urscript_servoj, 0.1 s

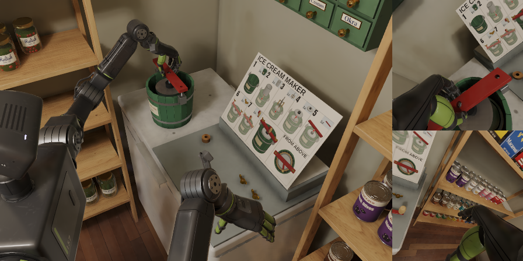R joints 101 25 -76 98 -113 95 -111, 523 -52 1112, 0 0 -100, 100 0 0, 96, tips 15 -12 123, 21 106 124, 4 106 125, -13 107 122, -28 104 102. L joints 4 74 44 79 62 -95 -4, 355 679 1079, 0 -2 -100, -92 -38 1, 31, tips 15 -22 125, 21 -68 126, 4 -68 125, -13 -68 122, -28 -65 110. Torso joints 405. Base. Camera 384 -481 1852, 5 72 -69, 100 -7 0
servoj([1.7542, 0.4399, -1.3341, 1.7119, -1.9776, 1.6527, -1.9364]) # right
rq_move(0) # right
set_thumb([0.015, -0.012, 0.123]) # right
set_index([0.021, 0.106, 0.124]) # right
set_middle([0.004, 0.106, 0.125]) # right
set_ring([-0.013, 0.107, 0.122]) # right
set_little([-0.028, 0.104, 0.102]) # right
servoj([0.0746, 1.2977, 0.7688, 1.3854, 1.0903, -1.6552, -0.0755]) # left
rq_move(173) # left
set_thumb([0.015, -0.022, 0.125]) # left
set_index([0.021, -0.068, 0.126]) # left
set_middle([0.004, -0.068, 0.125]) # left
set_ring([-0.013, -0.068, 0.122]) # left
set_little([-0.028, -0.065, 0.110]) # left
set_torso([0.405])
set_base([0.000, 0.000, 0.0000])

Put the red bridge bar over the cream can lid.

servoj([1.7545, 0.4411, -1.3334, 1.7129, -1.9772, 1.6528, -1.9363]) # right
servoj([0.0676, 1.2794, 0.7805, 1.3977, 1.0759, -1.6564, -0.0792]) # left
rq_move(212) # left
set_thumb([0.015, -0.043, 0.119]) # left
set_index([0.020, -0.057, 0.123]) # left
set_middle([0.004, -0.064, 0.124]) # left
set_ring([-0.012, -0.064, 0.121]) # left
set_base([0.000, 0.000, -0.0001])
